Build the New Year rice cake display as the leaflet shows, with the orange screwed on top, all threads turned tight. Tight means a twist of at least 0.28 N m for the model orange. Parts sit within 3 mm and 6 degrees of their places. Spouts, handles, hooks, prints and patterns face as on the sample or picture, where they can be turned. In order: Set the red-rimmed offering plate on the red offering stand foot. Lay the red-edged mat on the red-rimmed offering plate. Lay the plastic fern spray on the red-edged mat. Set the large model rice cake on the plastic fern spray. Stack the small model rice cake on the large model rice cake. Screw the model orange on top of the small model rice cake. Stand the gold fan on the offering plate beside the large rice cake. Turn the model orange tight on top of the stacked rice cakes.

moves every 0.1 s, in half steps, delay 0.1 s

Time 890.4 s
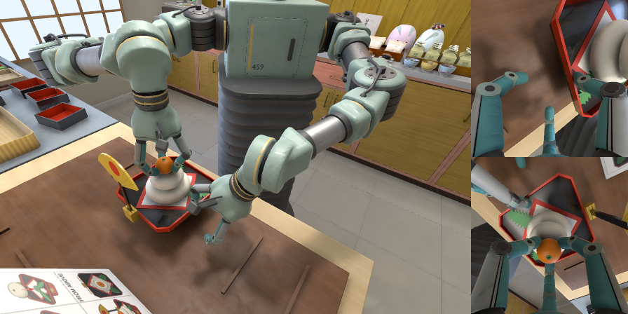C539 R463590346500600499401500515033t500477645i518512645m476514645e405547382 L490613330457588521422452540078t500548646i541476646m460477647e571547359

L511496524499496498500
L512498530t500498500
L512498530500496500500
L509498530t500499499
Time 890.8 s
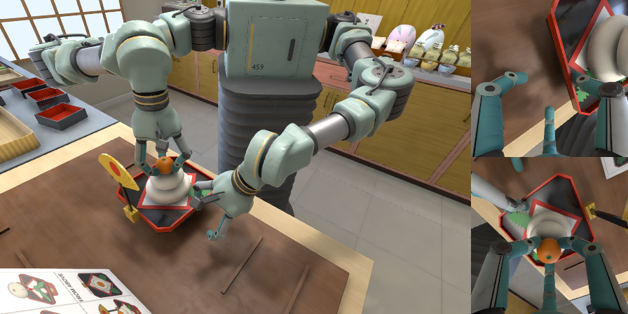C539 R464590346500600499401500515033t500477645i518512645m477514645e405547382 L491612333457588520421453539078t500547647i541476646m460477647e575546359

L506498525502496499500
L506500520
hold
L504498507500500500500t500501500
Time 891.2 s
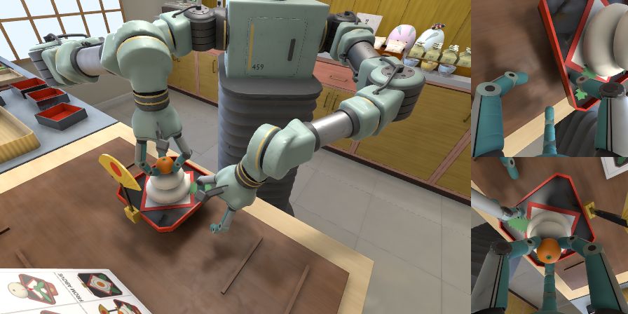C539 R464590346500600499401500515033t500477645i518512645m477514645e405547382 L493612337457588519420453537077t500546646i541476646m460477647e579546358

L502498503
Lt500501500
hold
hold
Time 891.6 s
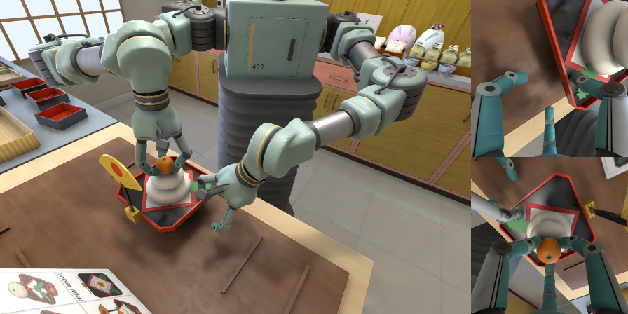C539 R464590346500600499401500515033t500477645i518512645m477514645e405547382 L493612338457588519420453537078t500546646i541476646m460477647e579546358

Lt500501500
hold
L500500500
hold
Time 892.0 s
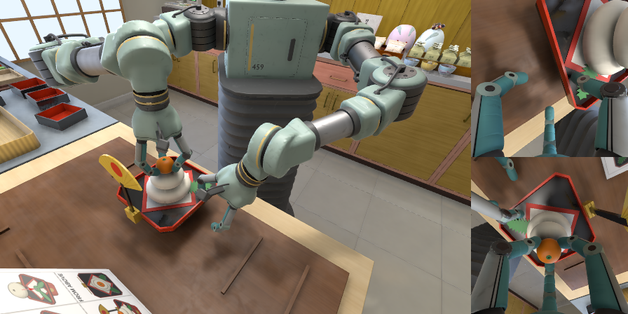C539 R464590346500600499401500515032t500477645i518512645m477514645e405547382 L493612338457588519420453537078t500547646i541476646m460477647e579546358

hold
hold
L503498498
L505498497
L507500493t500500501
